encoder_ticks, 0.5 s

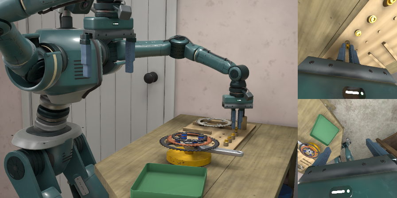R joints 146 57 -128 83 -63 106 -138, 436 -400 1206, 0 1 -100, -39 -92 0, 110. L joints 96 47 -114 67 102 -73 -43, 558 369 905, 1 0 -100, -88 -48 -1, 12. Torso joints 405. Base. Camera 945 -1261 1339, -42 89 -20, 90 43 1
3714,2697,595,2991,1326,3251,483,110,3140,2578,748,2815,3207,1218,1557,12,405,0,0,2048

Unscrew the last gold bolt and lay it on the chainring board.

3714,2697,595,2991,1326,3251,483,110,3125,2575,750,2809,3203,1230,1556,9,405,0,0,2048
